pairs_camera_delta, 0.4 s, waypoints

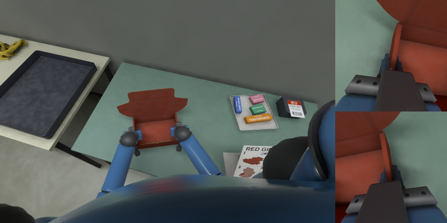R 56 99 946, -7 -3 100, 99 -11 6, 14. L -187 122 932, -7 -3 100, 99 -12 6, 14. Base. Head -12 61. Camera 904, 0 -49 -87

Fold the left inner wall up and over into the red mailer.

R: position x=+3 y=+9 z=+9 rotation rx=+1.5 ry=+0.0 rz=+0.0 grip=-8 | L: position x=+1 y=+11 z=+10 rotation rx=+0.8 ry=+0.2 rz=+0.3 grip=-8 | base forward=+0 left=+0 turn_left=+0.0
